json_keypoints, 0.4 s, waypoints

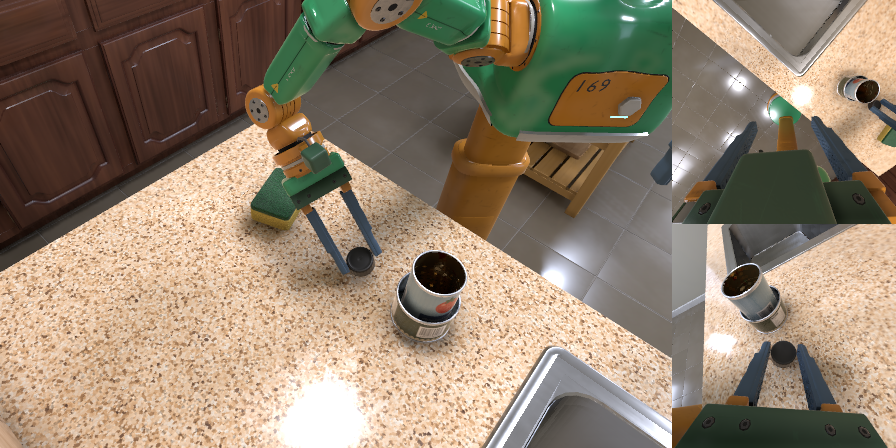R 264 -335 959, 53 49 -69, 35 -87 -35, 39. L 330 -17 1182, 0 0 -100, 0 -100 0, 80. Camera 653 -434 1486, -64 10 -76, 7 99 8
{"right": {"points": [201.3, -394.4, 1042.4, 254.1, -309.9, 969.4, 274.6, -360.8, 948.8]}, "left": {"points": [329.7, -16.9, 1302.2, 329.7, -66.8, 1182.2, 329.5, 33.2, 1182.2]}}

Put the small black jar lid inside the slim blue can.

{"right": {"points": [196.3, -394.5, 1053.6, 261.4, -320.9, 979.6, 244.2, -360.1, 945.6]}, "left": {"points": [329.6, -17.5, 1302.2, 329.7, -67.5, 1182.2, 329.5, 32.5, 1182.1]}}
